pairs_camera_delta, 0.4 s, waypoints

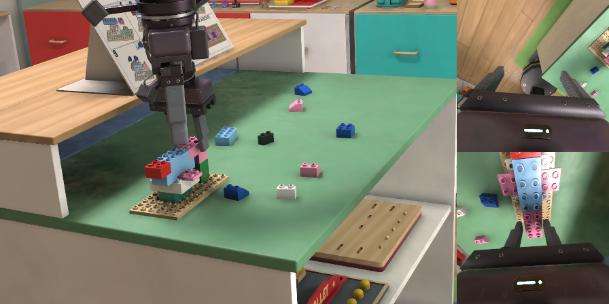R -67 -17 1380, 17 85 50, -89 -9 45, 40. L -63 -41 956, 8 94 34, -8 -33 94, 110. Base. Camera 519, -8 -94 -33

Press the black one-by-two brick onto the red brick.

R: position x=+1 y=-37 z=-5 rotation rx=-1.0 ry=-2.0 rz=-1.3 grip=+12 | L: position x=+0 y=+0 z=+0 | base forward=+0 left=+0 turn_left=+0.0
